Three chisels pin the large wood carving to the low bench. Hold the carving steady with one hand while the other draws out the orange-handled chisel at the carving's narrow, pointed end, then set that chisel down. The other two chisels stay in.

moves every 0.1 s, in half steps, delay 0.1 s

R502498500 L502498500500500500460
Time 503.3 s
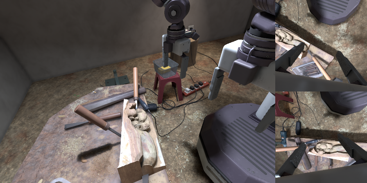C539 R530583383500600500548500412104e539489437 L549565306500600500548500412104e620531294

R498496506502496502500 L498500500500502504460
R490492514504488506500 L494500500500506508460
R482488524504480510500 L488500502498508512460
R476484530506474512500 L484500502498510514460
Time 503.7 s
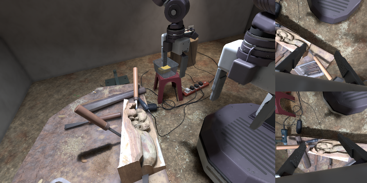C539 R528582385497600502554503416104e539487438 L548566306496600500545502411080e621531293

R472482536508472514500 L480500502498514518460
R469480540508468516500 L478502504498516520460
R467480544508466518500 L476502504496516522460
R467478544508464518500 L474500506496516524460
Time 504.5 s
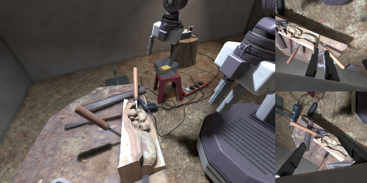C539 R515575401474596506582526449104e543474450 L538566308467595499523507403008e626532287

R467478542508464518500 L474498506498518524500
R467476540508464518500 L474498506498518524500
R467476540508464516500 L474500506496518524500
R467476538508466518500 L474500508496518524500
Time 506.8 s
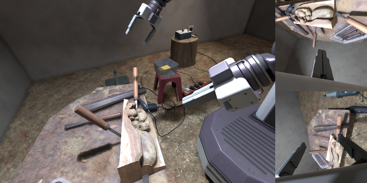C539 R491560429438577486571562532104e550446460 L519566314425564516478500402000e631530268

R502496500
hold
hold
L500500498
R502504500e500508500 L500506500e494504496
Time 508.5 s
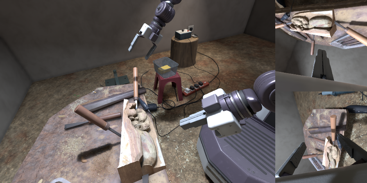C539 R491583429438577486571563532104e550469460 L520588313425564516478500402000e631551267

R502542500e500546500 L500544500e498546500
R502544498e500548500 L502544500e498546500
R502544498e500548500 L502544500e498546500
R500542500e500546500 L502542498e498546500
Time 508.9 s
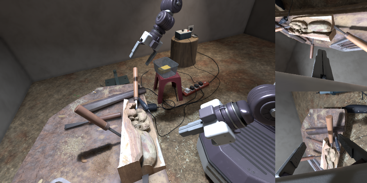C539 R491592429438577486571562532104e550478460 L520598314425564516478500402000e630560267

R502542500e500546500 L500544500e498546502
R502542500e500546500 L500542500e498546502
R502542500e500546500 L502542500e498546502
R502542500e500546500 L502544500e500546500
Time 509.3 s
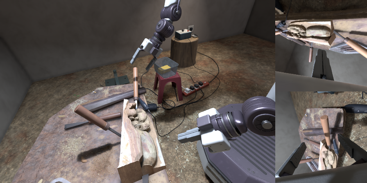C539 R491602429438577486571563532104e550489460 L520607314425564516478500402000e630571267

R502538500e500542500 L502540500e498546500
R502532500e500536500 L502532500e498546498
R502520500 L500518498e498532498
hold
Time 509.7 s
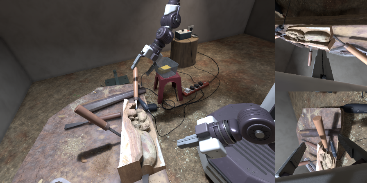C539 R491609429438577486571563532104e550496460 L520615314425564516478500402000e630580267

hold
R500498500
hold
hold
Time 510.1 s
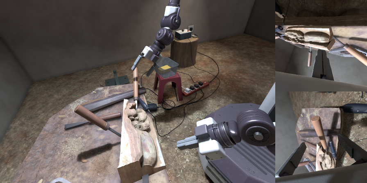C539 R491610429438577486571563532104e550496460 L520615313425564516478500402000e630580267

R500500498500500500460 L498502502
R494510494500500500460 L482506506
R486522490500500500460 L462514511
R478534486498500500460 L440520515500502500500
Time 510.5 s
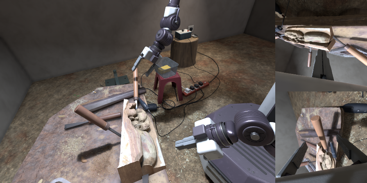C539 R490612428439578486571562532085e550498460 L516617315425564517478500402000e627580269

R474538486498500500460 L428526515
R474538486500500500467 L428528517
R474534488 L434530515
R476530490 L446534513
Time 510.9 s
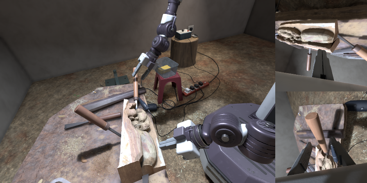C539 R484620426439578485571563532049e549508458 L502623318425564517478500403000e615578275

R480526494 L460536509
R484520496 L474536506
R486514496 L484528502
R494508498 L494516502
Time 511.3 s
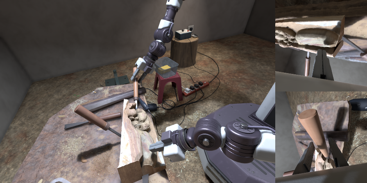C539 R481624425439578485571562532043e549514457 L495630319425564517477500403000e608576280

R498502498 L500506500
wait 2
R502498500
L500500500
L500506500
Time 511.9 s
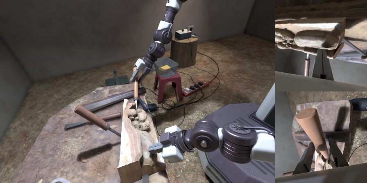C539 R480625425439578486571562532043e549515457 L495631319425564517478500403000e608576281

L500512500
L502514500
L502514500
L502512500
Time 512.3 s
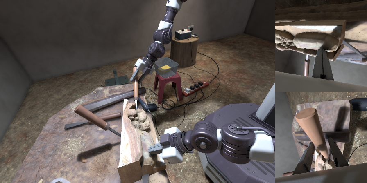C539 R480625425439578486571562532043e549515457 L495633319425564517478500403000e607576281

L502514500
hold
hold
R500500498500500500460 L504516500
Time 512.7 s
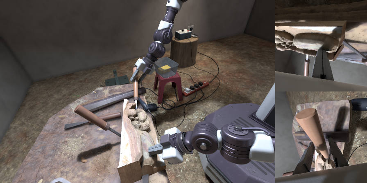C539 R480625425438577486571563532043e549515457 L495633319425563517478500403000e607576282

R500498498500500500460 L504518500
R500498500500500500460
R500498500500500500463
hold
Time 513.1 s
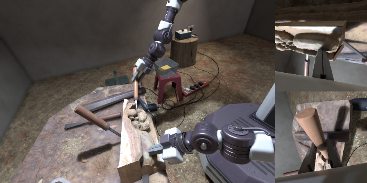C539 R480625425439578485571563532027e549515457 L495633319424563517478499403000e607576282

hold
hold
hold
R500498500
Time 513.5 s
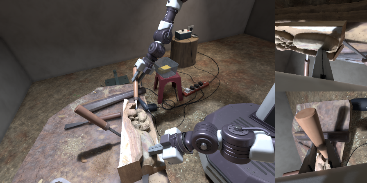C539 R480625425439578485571563532026e549515457 L495633319424563517478499403000e607576282

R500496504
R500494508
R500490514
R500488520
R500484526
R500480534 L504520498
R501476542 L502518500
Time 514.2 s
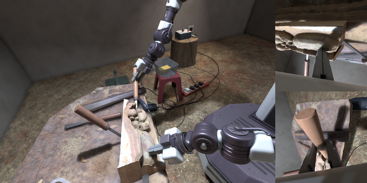C539 R481625425439578483571562531027e549514457 L495633319424563517478500403000e608576281

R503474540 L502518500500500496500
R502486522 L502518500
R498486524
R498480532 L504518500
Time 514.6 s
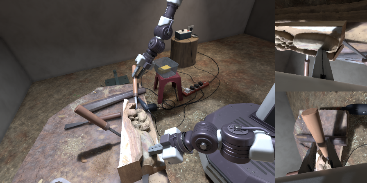C539 R481621432439578485572562531029e550509458 L495633319425563517478499402000e607576282

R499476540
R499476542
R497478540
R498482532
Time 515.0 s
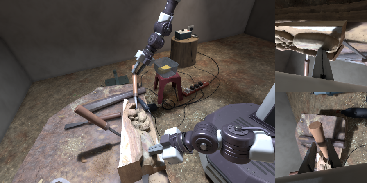C539 R481617440439578485572562531029e550504459 L495633319424563517478500402000e607576282

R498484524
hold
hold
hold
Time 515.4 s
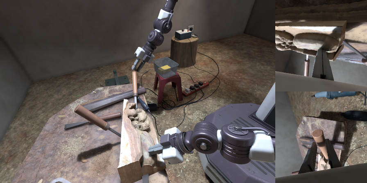C539 R481616443439578485572562531027e550502459 L495633319424563517478500402000e607576282

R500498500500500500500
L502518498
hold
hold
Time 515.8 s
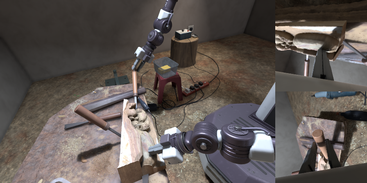C539 R481616443439578484572562531026e550502459 L495633319424563517478500402000e607576282

R502500498500500500521
hold
L502518500
hold
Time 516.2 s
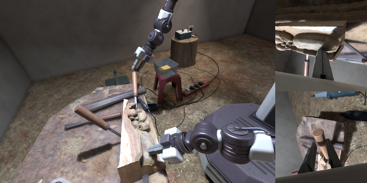C539 R481616443439578484572562531036e550502459 L495633319425563517478500402000e607576282

R500498500
hold
R498502498
R492508492500500502500
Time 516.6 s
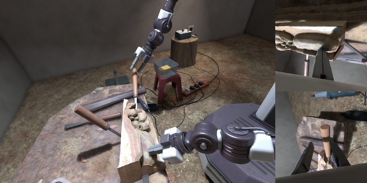C539 R481616443439578484572562531047e550502459 L495633319425563517478500402000e607576282

R488518482500498502500
R486526466498496502500
R487532454
R491534442496498502500 L502518500
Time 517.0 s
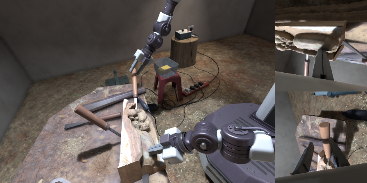C539 R480619439439577484571563533047e550507459 L495633319424563517478500402000e607575282

R489536438
R487524446 L502520500
R489512458496498502500
R494502476
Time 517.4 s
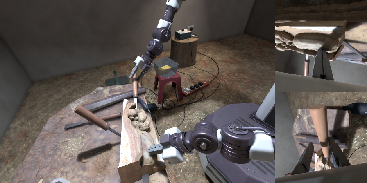C539 R479625431439577484571563532048e549513457 L495633319424563517478500402000e607576282

R496498488
L502518498
hold
hold
R492500500
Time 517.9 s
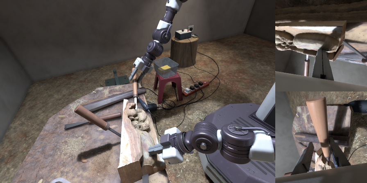C539 R479625429439577483571563532048e549515457 L495633319425563517478500402000e607576282

R486502506498500502460
R484502506498500502460
R486496506500500502460
R486492502500500504460
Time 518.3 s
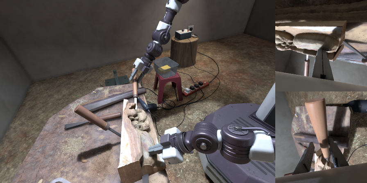C539 R479627430440578482572562532038e549516457 L495633319425563517478500402000e607576282

R484488502500500506462
hold
hold
hold
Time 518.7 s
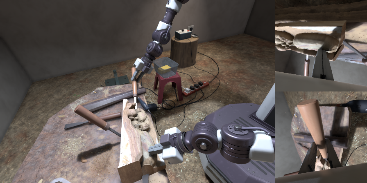C539 R479627430440578482572562531027e549516457 L495633320425563517478500402000e607576282

hold
hold
R496482498502502506500
R510476494504504506500
R512470492506504506500
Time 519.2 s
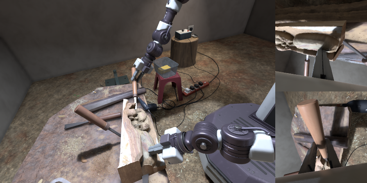C539 R479627430440578482571563531027e549516457 L495633320425563517478500402000e607576282

R508472496504504504500
R506476502502504502500
R504476512
R504476522
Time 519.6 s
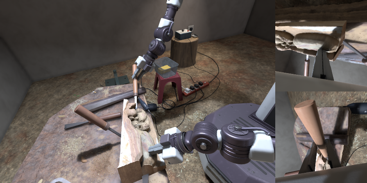C539 R481622429437577487571563532027e549510458 L495633320425563517478500403000e607576282

R502480530
R502480536500502500500
R501480538
R500480532
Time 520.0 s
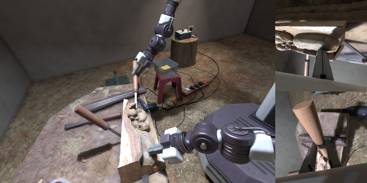C539 R481618435437577488571563531026e550505459 L495633320425563517478500403000e607576282

R502486524
R500490514
L502518498
hold
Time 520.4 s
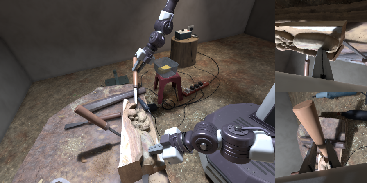C539 R481615440437577488571563531026e550502459 L495633320425563517478500403000e607576282

hold
hold
hold
R500500500
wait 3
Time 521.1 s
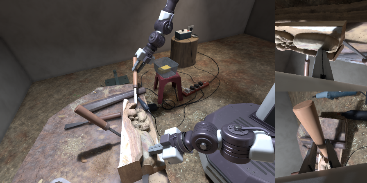C539 R481616440437577488571563531026e550503459 L495633320425563517478500403000e607576282

R502496500494504500500
R502492502486510498500
R500490504480514498500
R498488504476518496500
R498490502472522496500
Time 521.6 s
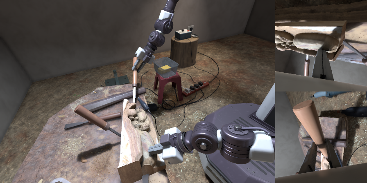C539 R481615440437576485574565520026e550502459 L495633320425563517478500403000e607576282

R496490502472526494500
R494492502472528494500
R488494502472528492500
R486498500472528492500
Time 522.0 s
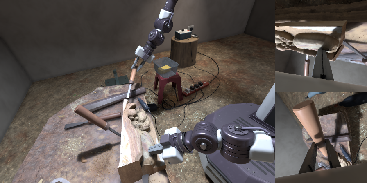C539 R480613441437575482577564497026e550501460 L495633320425563517478500403000e607576282

R486502500474530492500
R486504500476532492500
R484508498478532490500
R478510498480532490500
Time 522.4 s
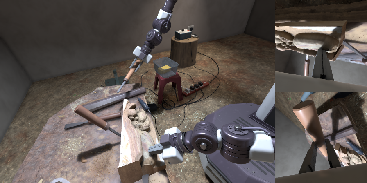C539 R477614441437575481577555467026e550504459 L495633320425563517478500403000e607576282

R476512496480534488500
R478514496482534488500
R476516494482534488500
R476518496482534488500
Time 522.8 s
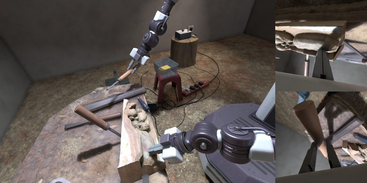C539 R473617441439578484571545446026e549507458 L495633320425563517478500403000e607576282

R474518496482534488500
R476518496482534488500
R476518494482534488500
R476520492482534488500
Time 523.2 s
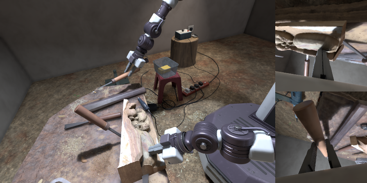C539 R468621440443581488559531426026e548513456 L495633320425563517478500403000e607576282

R476524494484534488500
R476528494484532488500
R478532496484530488500
R480540496486528490500
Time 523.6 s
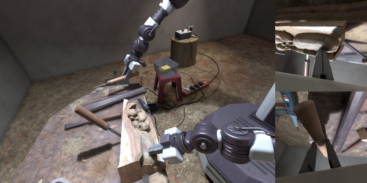C539 R462627439448585491540515410026e544523451 L495633320425563517478500403000e607576282

R484548494488524492500
R488552496492518494500
R492552498494512496500
R496546498
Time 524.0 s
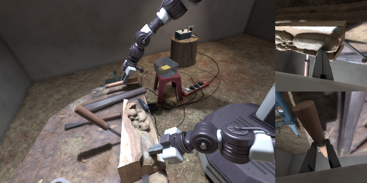C539 R459637438451587492527506404026e541534443 L495633320425563517478500403000e607576282

R500536498
R502518500
R502506500
hold
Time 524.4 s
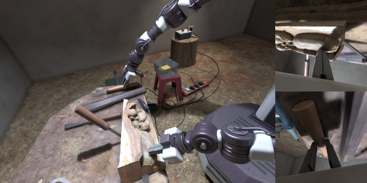C539 R459643438452587492525505403026e540538439 L495633320425563517478500403000e607576282

hold
hold
R500500500
R500504500
R502508498
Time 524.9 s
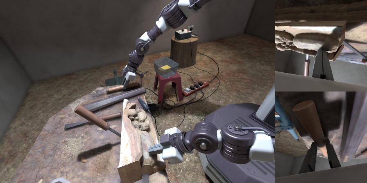C539 R459643438452587492525505403026e540539438 L495633320425563517478500403000e607576282

R502510498
R500510498
R500510500
R502498500
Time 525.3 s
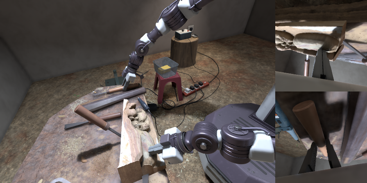C539 R459645438452587492525505403026e540540436 L495633320425563517478500403000e607576282

hold
hold
hold
hold
hold
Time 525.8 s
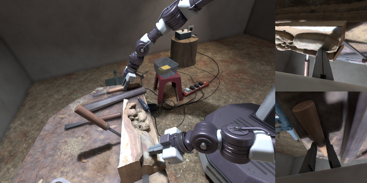C539 R459645438452587492525505403026e540540437 L495633320425563517478500403000e607576282

R500496500500500500516 L504500498
L508482496500500498540
R500494500 L514462496500500498540
R502490500 L518448496500500500540
R502484500 L522450494500500500540
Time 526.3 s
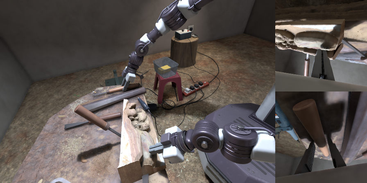C539 R459645438452587492525505403042e540539438 L497629319425564517478500403010e610577279

R502476498500500500540 L526458494500500500540
R504458498500500500540 L530464494502500500540
R510444496500500500540 L532470494500500500540
R520436490500500500540 L530474492500500502540
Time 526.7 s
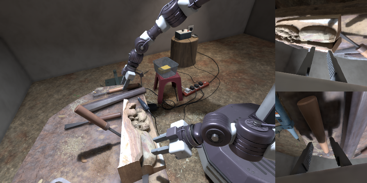C539 R459639438452587492525505403059e542533444 L502621318426565517478500402045e615578276

R528436484500500500540 L528478494500500502540
R532442482 L526484494500500500540
R530450482 L522484494500500500536
R526462486 L518488496
